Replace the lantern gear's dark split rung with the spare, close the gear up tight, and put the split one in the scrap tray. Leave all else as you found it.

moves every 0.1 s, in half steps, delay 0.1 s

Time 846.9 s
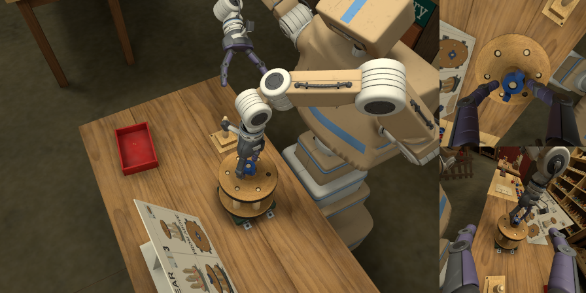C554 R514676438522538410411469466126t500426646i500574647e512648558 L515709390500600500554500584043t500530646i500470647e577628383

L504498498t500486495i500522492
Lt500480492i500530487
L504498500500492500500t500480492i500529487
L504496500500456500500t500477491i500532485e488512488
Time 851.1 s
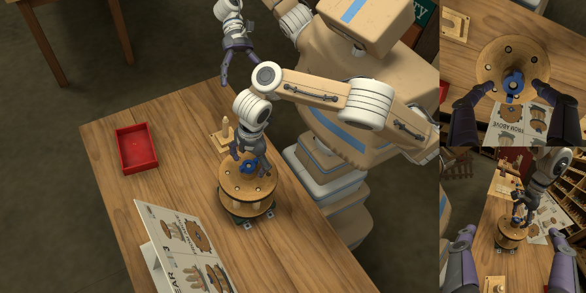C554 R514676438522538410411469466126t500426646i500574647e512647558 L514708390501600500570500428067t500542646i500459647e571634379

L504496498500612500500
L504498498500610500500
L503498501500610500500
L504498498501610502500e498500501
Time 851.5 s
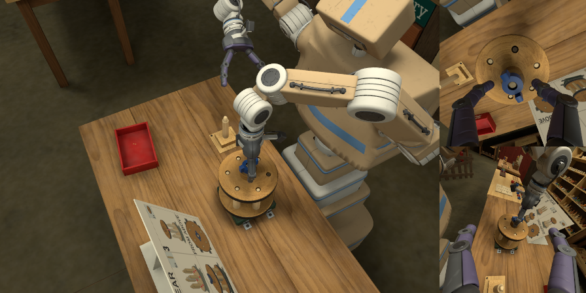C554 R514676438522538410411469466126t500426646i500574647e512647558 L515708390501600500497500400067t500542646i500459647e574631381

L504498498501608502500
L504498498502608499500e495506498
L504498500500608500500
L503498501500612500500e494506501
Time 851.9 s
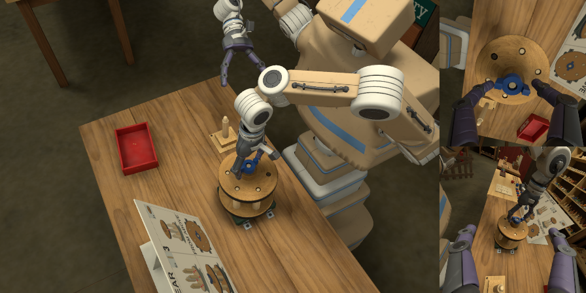C554 R514676438522538410411469466126t500426646i500574647e512647558 L515708389500600500427500432067t500542646i500459647e575630381

L503498501500610500500
L502498499500610500500t500496500i500504500e496504500
L504498498501610502500t500492499i500511499
L504498498501610502500t500496500i500504500e497504499
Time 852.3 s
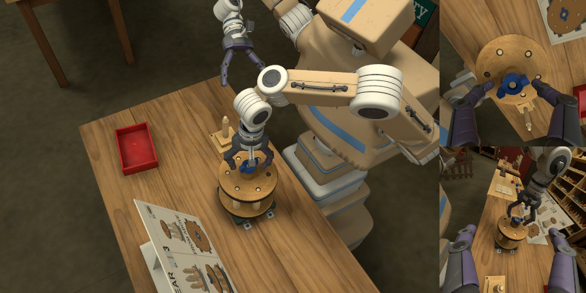C554 R514676438521538410411469466126t500426646i500574647e512647558 L515708390501600500400501506065t500541646i500459647e575630381

L504498498500608500500t500490499i500514498e494506501
L504498498500608500500t500502500i500498500e494506501
L504498500500610500500e496504500
L504498500500602500500t500505501i500493501
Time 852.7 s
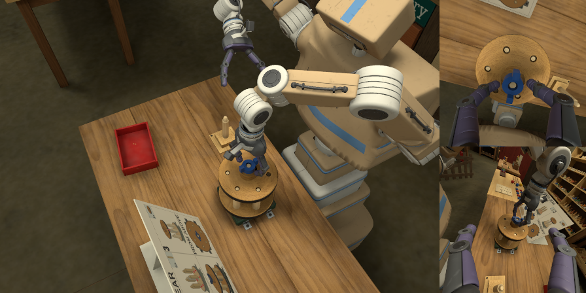C554 R514676438521538410411469466126t500426646i500574647e512647558 L514708390500600500435500576046t500533645i500470646e575630381

L502496499500566500500
L504498498500524500500
hold
Lt500494500i500506500
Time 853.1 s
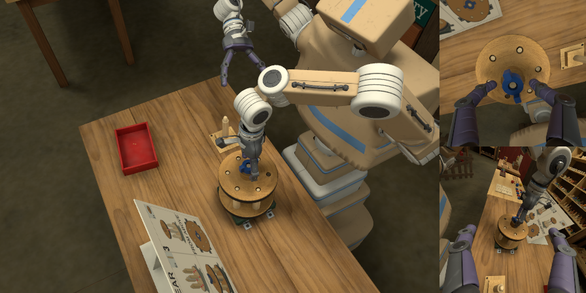C554 R514676438522538410411469466126t500426646i500574647e512647558 L515708390500600500478501598058t500538646i500463647e575629382

Lt500488500i500512500
Lt500488500i500512500
Lt500498500i500502500
Lt500491498i500512497
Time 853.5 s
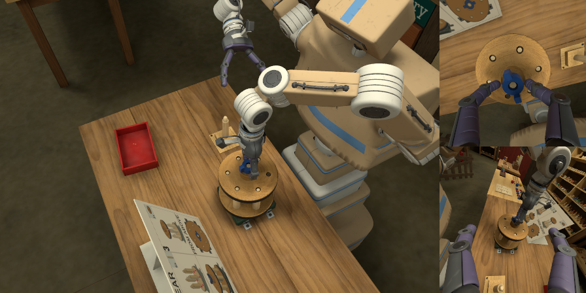C554 R514676438522538410411469466126t500426646i500574647e512647558 L515708390500600500478500598038t500527646i500472647e575629382

Lt500481494i500526491
Lt500472489i500538483
Lt500473488i500537482
L503496501500492500500t500474489i500535484
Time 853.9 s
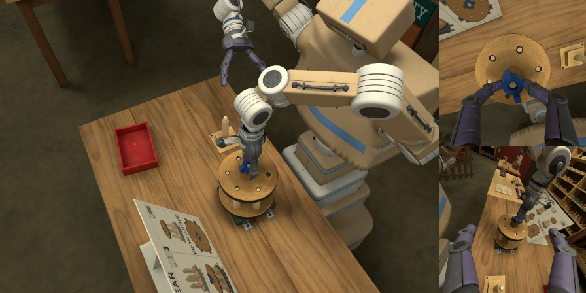C554 R514676438522538410411469466126t500426646i500574647e512647558 L515708390500600500478500598030t500524646i500477646e575629382

L502496499500456500500t500477491i500532486
L504496498501414502500t500479492i500530488
L504496498501394502500t500480492i500529488
L504496498500390500500t500480493i500527489
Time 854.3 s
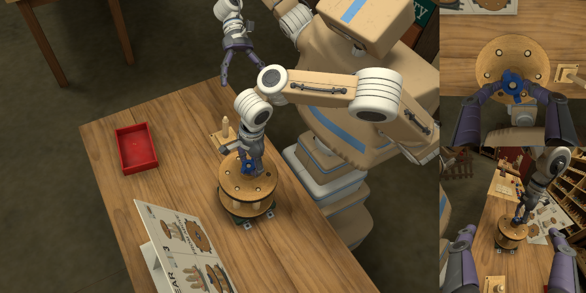C554 R514676438522538410411469466126t500426646i500574647e512647558 L515708390500600500441500581031t500524646i500477646e574631380

L502496499500388500500t500481493
L504496498500390500500i500526490
L504496498500388500500
L504496498499390498500e489510505
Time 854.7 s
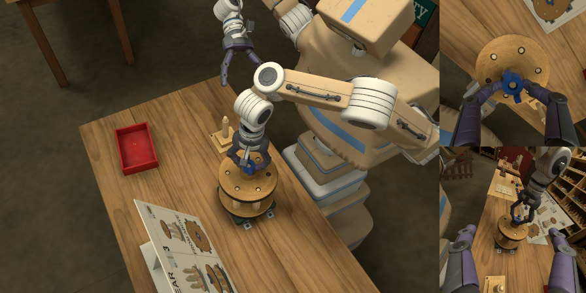C554 R514676438521538410411469466126t500426646i500574647e512647558 L515708390500600500401500513031t500524646i500477646e572634378

L504496498500390500500e495502509
L504496500500390500500t500482493i500526490e499500507
L504496500500390500500t500482494e498500505
L504496498500390500500i500525491e494502505
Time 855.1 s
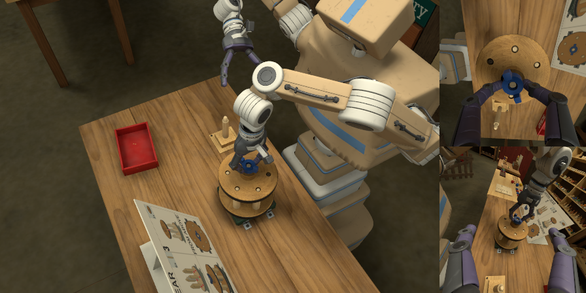C554 R514676438522538410411469466126t500426646i500574647e512648558 L515708390500600500422501437031t500524646i500477646e571635378

L504496498498392501500e496502506
L504496500500390500500e499500507
L504496500500388500500
L504496500500390500500t500483494i500524491e495504504
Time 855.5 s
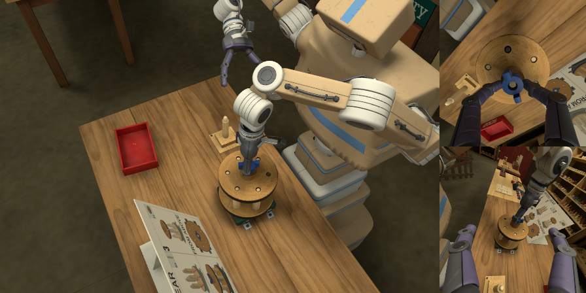C554 R514676438522538410411469466126t500426646i500574647e512648558 L515708390500600500492500400031t500524646i500476646e571635378

L504498500500390500500t500484494i500523491e498498505
L504496500500388500500i500522492e498498505
L504496500500388500500e495502504
L504498500500390500500i500523492e498502505
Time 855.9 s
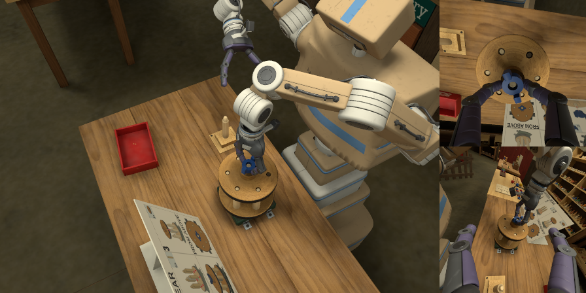C554 R514676438522538410411469466126t500426646i500574647e512647558 L515707390500600500567500425031t500524646i500476646e571635378

L504496500500390500500e498502505
L504496500500390500500e495502504
L504498500500390500500
L504496500500398500500t500487496i500518494e495506503
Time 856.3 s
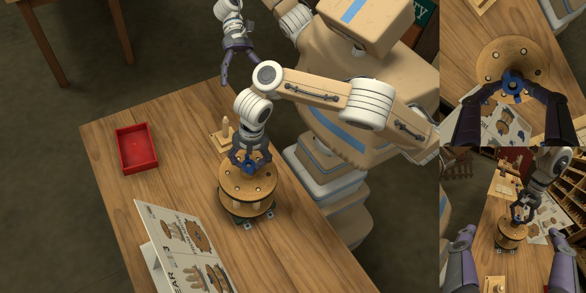C554 R514676438521538410411469466126t500426646i500574647e512648558 L515707390500600500600500496031t500524646i500476646e571635378

L504496500500434500500t500496499i500506499
L504498500500476500500t500501500i500499500
Lt500503500i500497500
L504498498t500505500i500496500
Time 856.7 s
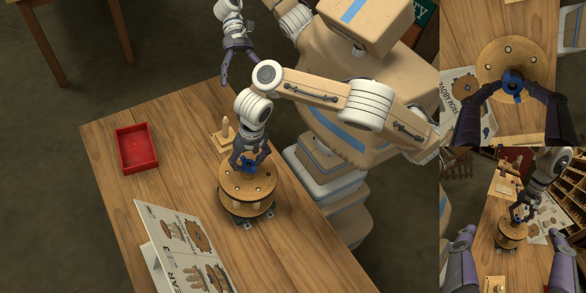C554 R514676438522538410411469466126t500426646i500574647e512648558 L515707390500600500594500535034t500526646i500474647e570635378

L504498498500500500500t500517500i500484500
Lt500515500i500484500
Li500489500
hold
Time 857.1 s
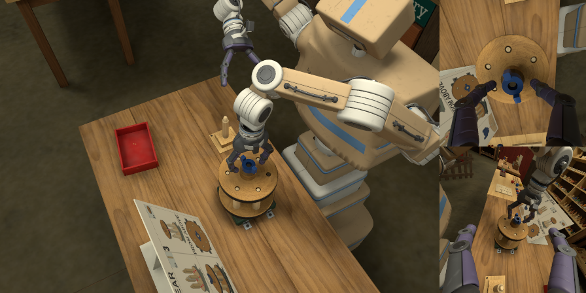C554 R514676438521538410411469466126t500426646i500574647e512648558 L515707390500600500594500535063t500541646i500461647e570635378

hold
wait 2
L502498499500544500500
L502498499500588500500
L504498500500608500500
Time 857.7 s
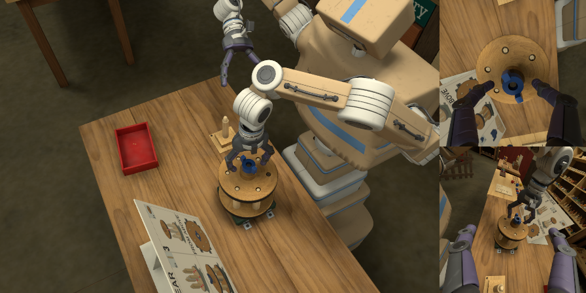C554 R514676438522538410411469466126t500426646i500574647e512648558 L514707390501600500599499515066t500542646i500459647e571635379

L506498499500612500500e516482510
L504498498501610502500
L504498498503610501500
L504498498502608499500
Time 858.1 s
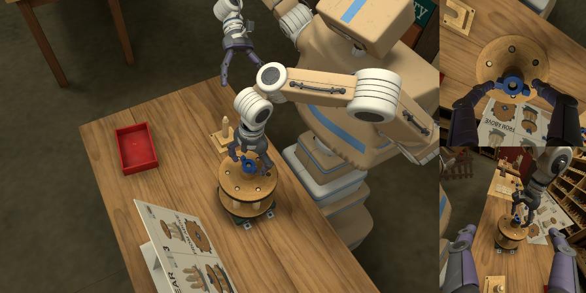C554 R514676438522538410411469466126t500426646i500574647e512647558 L515707390500600500579500438067t500542646i500459647e574631381

L504496498500608500500e500500504
L504496500501608502500
L502498499501608502500e496504500
L504498498500610500500e492506502
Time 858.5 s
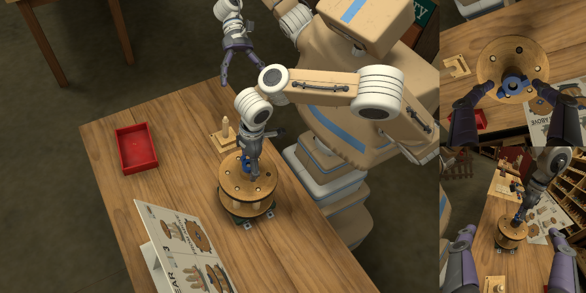C554 R514676438522538410411469466126t500426646i500574647e512647558 L515707390500600500511500401067t500542646i500459647e575630381

L503498501500608500500
L503498501500608500500e495504504
L504498498500608500500e494506501
L504498498500610500500e496506500
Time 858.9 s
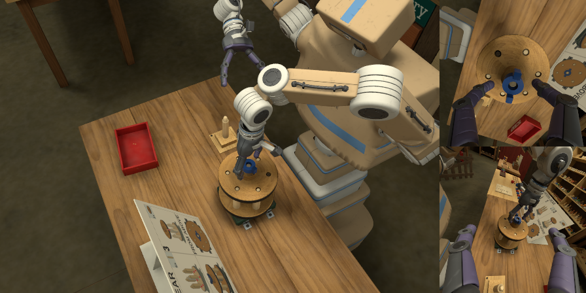C554 R514676438522538410411469466126t500426646i500574647e512647558 L515707390500600500437500423067t500542646i500459647e575630381

L504498498500610500500
L504498500500608500500e496502502
L504496500501610502500e495504498
L502498499501612502500e495506498
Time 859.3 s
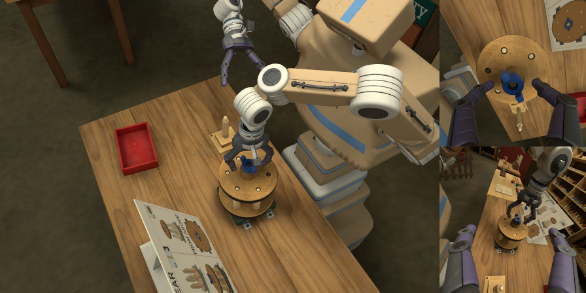C554 R514676438521538410411469466126t500426646i500574647e512647558 L515707390501600500400501491067t500542646i500459647e575630382

L504500498500612500500
L504498498500608500500e497500504
L504496500500610500500e496504500
L502498499500608500500e495506498
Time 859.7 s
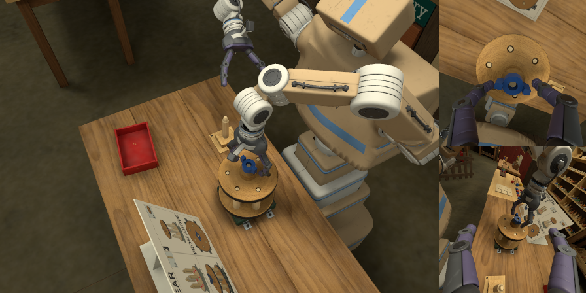C554 R514676438521538410411469466126t500426646i500574647e512647558 L515707390500600500424500566067t500542646i500459647e575630382

L502498499500612500500
L504498498500608500500e499502503
L504498500500612500500t500495500i500504500e497504499
L504498498502612499500t500492499i500511499
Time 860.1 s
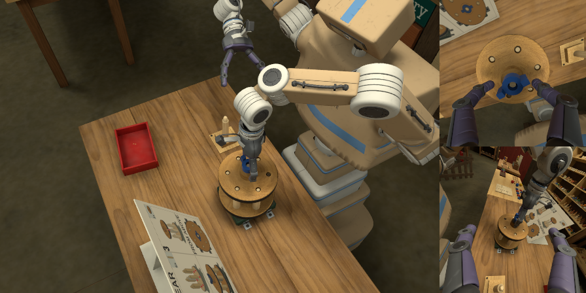C554 R514676438522538410411469466126t500426646i500574647e512647558 L515707390500600499494501600066t500542646i500459647e575630382

L504496498502604499500t500496500i500504500
L504498500500566500500t500490499i500514498
L504498500501524502500t500501500i500497500
hold
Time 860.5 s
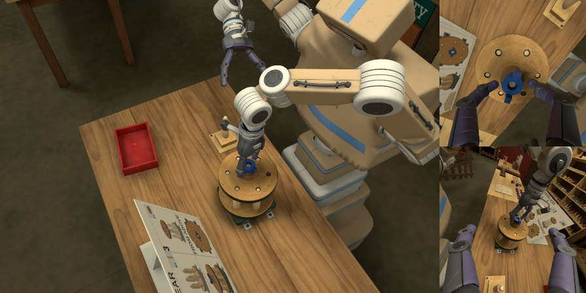C554 R514676438522538410411469466126t500426646i500574647e512647558 L515707390501600500552500586046t500533646i500470646e576628383

Lt500495501i500503501
Lt500489500i500511500
Lt500488500i500512500
Lt500496499i500506499
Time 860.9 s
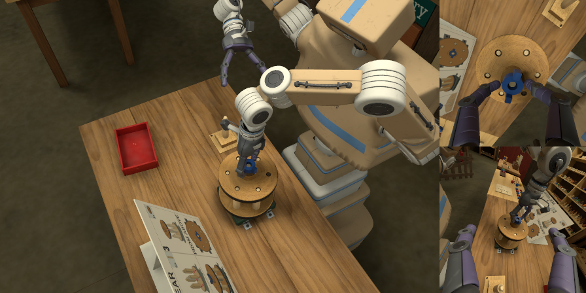C554 R514676438522538410411469466126t500426646i500574647e512647558 L515707390500600500552500586038t500527646i500473647e577628383

Lt500488496i500518494
Lt500478491i500532486
L502498499500492500500t500474489i500537482
L502496499500456500500
L502496499500416500500
L502496499500394500500t500475490i500535484
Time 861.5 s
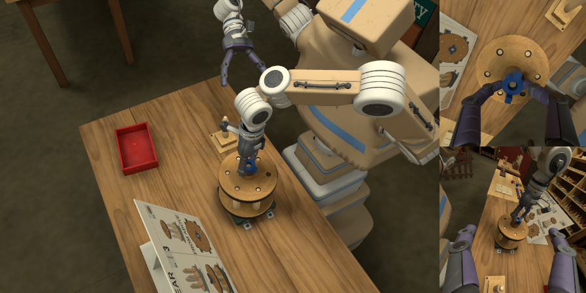C554 R514676438521538410411469466126t500426646i500574647e512647558 L515707390500600500540500592030t500524645i500477646e576629382

L504496500500390500500t500476490i500534484
L504496498500388500500
L504496498500390500500t500477491i500533485
L502496499498390501500
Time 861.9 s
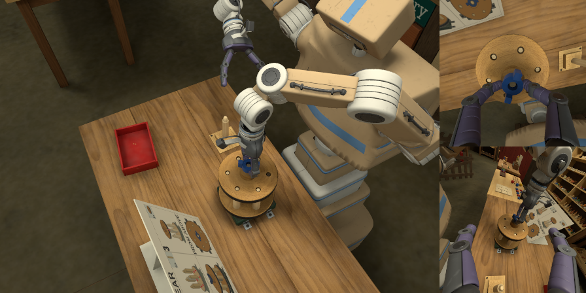C554 R514676438521538410411469466126t500426646i500574647e512647558 L515707390500600501463500593030t500524645i500477646e574631380

L504496498497388499500
L504496498500392500500t500478492i500532486e488512503
L504496498500388500500e495506504
L504496500500390500500e496502506
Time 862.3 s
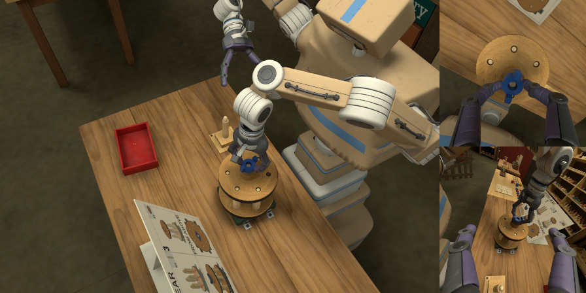C554 R514676438521538410411469466126t500426646i500574647e512647558 L514707390500600500408500538030t500523645i500476646e571634378

L504496500500388500500e495502507
L504496500500390500500t500479492i500531487e496502506
L504496500500388500500t500480492i500530487e496502506
L504496500500388500500i500530488e495502504
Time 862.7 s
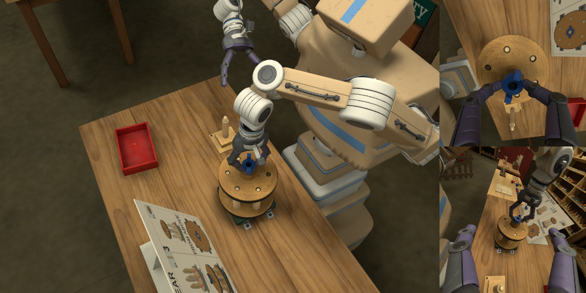C554 R514676438522538410411469466126t500426646i500574647e512648558 L514707390500600500408500460030t500524645i500476646e571634378

L504496500500388500500i500529488e495502504
L504496500500390500500t500480493e496502506
L504496500500390500500e496502506
L504496500500390500500e496502506
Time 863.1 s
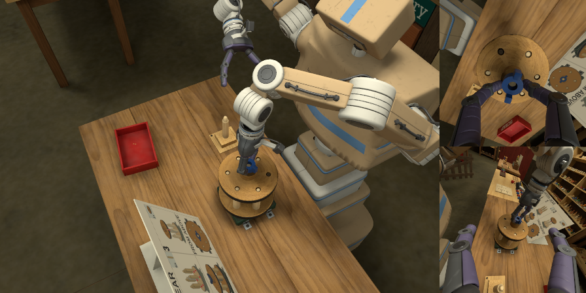C554 R514676438522538410411469466126t500426646i500574647e512648558 L514707390500600500465500406031t500524645i500476646e571634379

L504496500500388500500e498502505
L504496500500386500500e495504504
L504498500500388500500t500481493i500528489e496504502
L504498500500388500500e497502504
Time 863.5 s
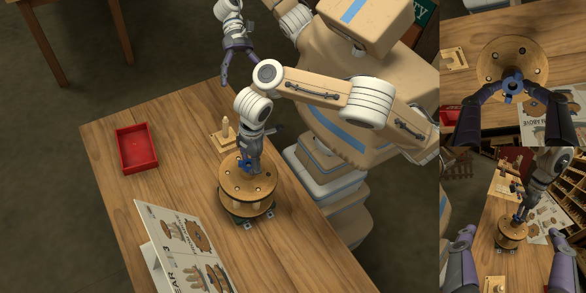C554 R514676438522538410411469466126t500426646i500574647e512648558 L515707390500600499543499410031t500524646i500476646e571634379

L504496500500396500500t500486495i500521492e499502503
L504496500501436502500t500495499i500508498
L504498498501476502500t500501500i500499500
Lt500503500i500497500
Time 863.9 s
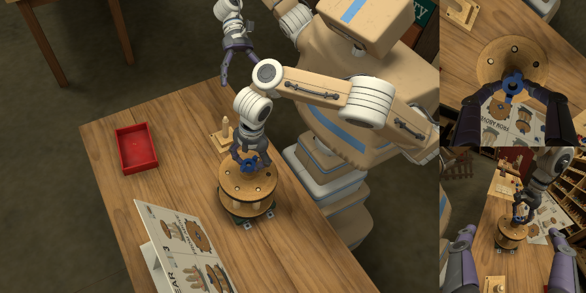C554 R514676438522538410411469466126t500426646i500574647e512647558 L515706390500600500590500457031t500524646i500476646e571634379

Lt500505500i500496500
Lt500517500i500483500
Lt500515500
Lt500510500i500489500
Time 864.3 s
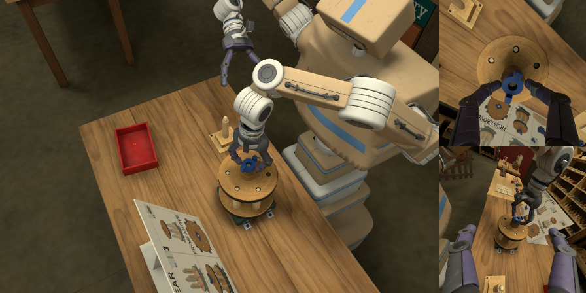C554 R514676438522538410411469466126t500426646i500574647e512647558 L515707390500600500591500459045t500532646i500470646e571634378

hold
hold
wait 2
L503498501500546500500
L503498501500590500500
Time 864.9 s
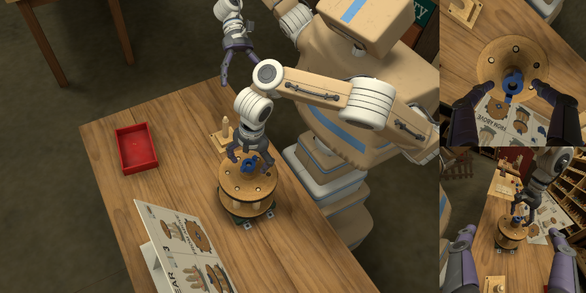C554 R514676438522538410411469466126t500426646i500574647e512647558 L515707390500600500591500459066t500542646i500459646e571634378

L504498500500610500500
L504496498500612500500
L504498500502612499500
L504498500502612499500
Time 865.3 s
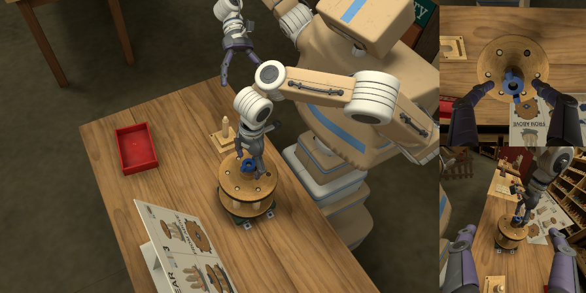C554 R514676438522538410411469466126t500426646i500574647e512647558 L514707390500600500541500409066t500542646i500459646e573632380

L504498498501612502500
L504496498501614502500e502500504
L504496500500612500500e496506500
L502498499500612500500
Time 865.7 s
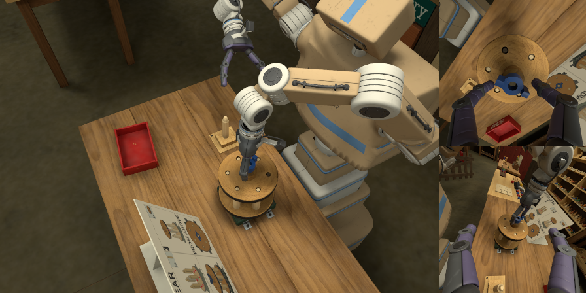C554 R514676438522538410411469466126t500426646i500574647e512648558 L515706390500600500461500408066t500542646i500459646e575630382

L504498498500612500500e496502502
L504498500500610500500
L504498500501612502500e496504500
L504498498501614502500t500496500i500504500
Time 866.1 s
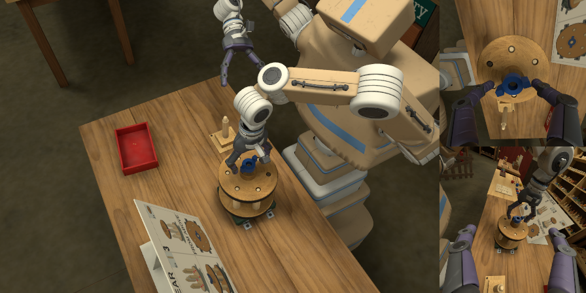C554 R514676438522538410411469466126t500426646i500574647e512647558 L515706390501600500406501465066t500542646i500459646e575629382

L504498498500614500500t500492499i500511499e496504500
L504496498500614500500t500496500i500503500
L502498499500614500500t500491499i500513498e494504501
L502498499500614500500t500502501i500497501e494506501
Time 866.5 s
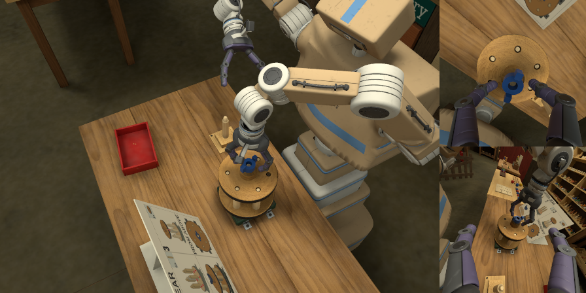C554 R514676438521538410411469466126t500426646i500574647e512647558 L515706390500600500411500545054t500536646i500466646e576629382

L504498500500612500500e495506498
L504498500500602500500
L504498500502566499500i500497500e496504500
L504496498500524500500
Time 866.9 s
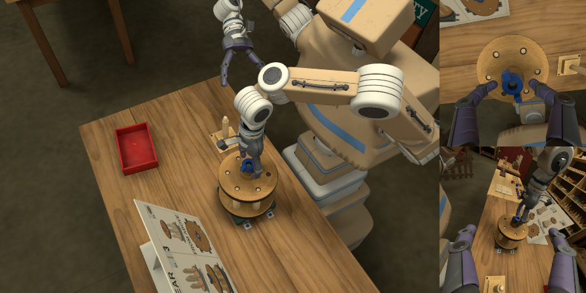C554 R514676438522538410411469466126t500426646i500574647e512647558 L515707390500600500471500596057t500537646i500464647e575629382

L502498499501504502500
Lt500494500i500506500
Lt500488500i500512500
Lt500487500i500512500
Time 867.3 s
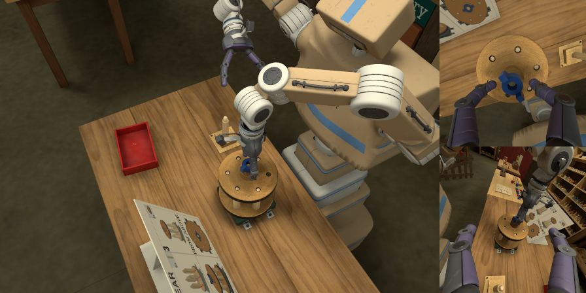C554 R514676438522538410411469466126t500426646i500574647e512647558 L515706390500600500482500598056t500537647i500464647e575630381

Lt500498499i500502499
Lt500491497i500513496
Lt500482494i500526491
Lt500473489i500538483
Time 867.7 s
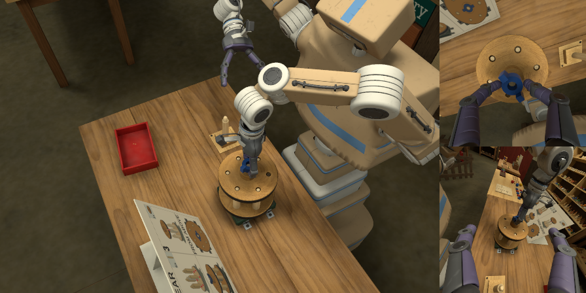C554 R514676438522538410411469466126t500426646i500574647e512647558 L515706390500600500482500598036t500526646i500473646e575630381

Lt500473489i500539482
L504496498500492500500i500539481
L504496498500456500500i500538482
L504496498500414500500i500537482
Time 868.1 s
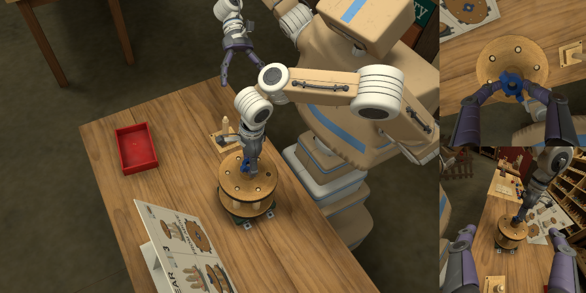C554 R514676438522538410411469466126t500426646i500574647e512647558 L515707390500600500480500598031t500523645i500476646e575630381

L504496498500390500500t500475489i500536483
L504494498500386500500
L504494500500388500500
L504494500499388498500
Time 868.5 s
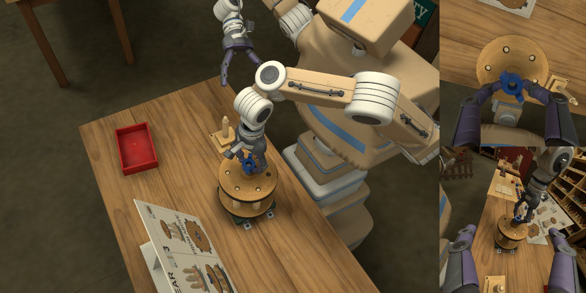C554 R514676438521538410411469466126t500426646i500574647e512647558 L514706390500600500421500561031t500524645i500476646e573632379

L504494500499390498500e492508511
L504494500500386500500e498500510
L504494500498386501500e500500509
L504494500500386500500e496502506
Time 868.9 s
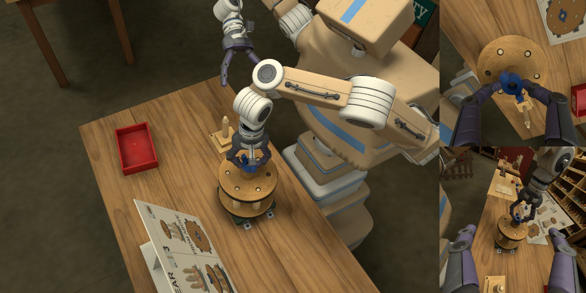C554 R514676438522538410411469465126t500426646i500574647e512648558 L514706390500600500401500485031t500523645i500476646e571634379

L504494500500388500500t500476490i500535484e496502506
L504492500500386500500e496500506
L504492500500388500500e497500508
L504492500500386500500e499500507
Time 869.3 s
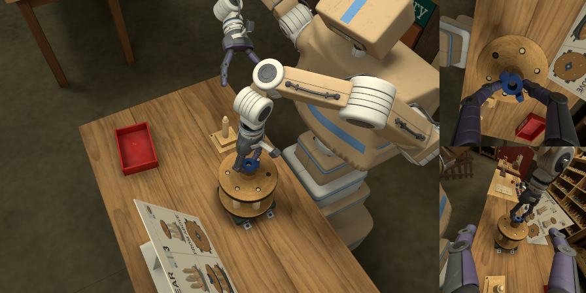C554 R514676438522538410411469466126t500426646i500574647e512648558 L514706390500600500443500418031t500524645i500476646e571634379

L504492500500386500500e499500507
L504492500500386500500e496502506
L504492500500386500500e496504506
L504492500500388500500i500534485e496502506
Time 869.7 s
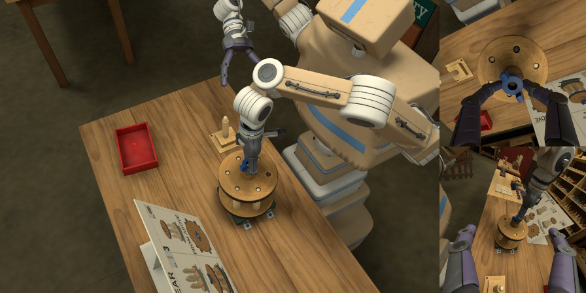C554 R514676438522538410411469466126t500426646i500574647e512648558 L515706390501600500523500403031t500524645i500476646e571634379

L503492501500388500500t500477491e499500507
L503492501500388500500e498500505
L504490500500390500500i500532486e498500505
L504492500500388500500e498502505
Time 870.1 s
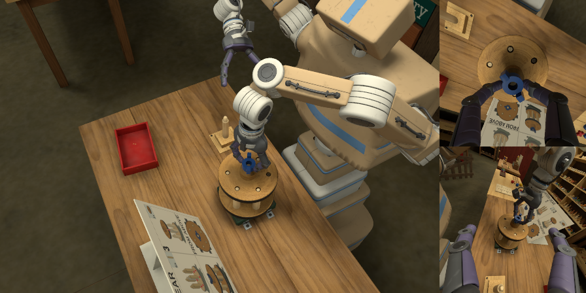C554 R514676438522538410411469466126t500426646i500574647e512647558 L515706390501600500586500450031t500524646i500477646e571634380

L504492500498384501500t500478491i500529487e498504505
L504490500498394501500t500479492i500528488e494506505
L504496498500434500500t500480493
hold
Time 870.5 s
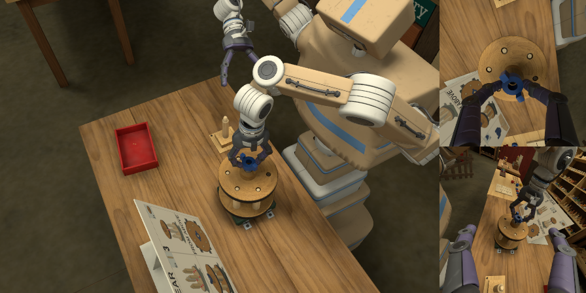C554 R514676438521538410411469466126t500426646i500574647e512647558 L515704390500600500596500527031t500524646i500476646e571634380

hold
Li500527489
L504496500
L504492500500506500500
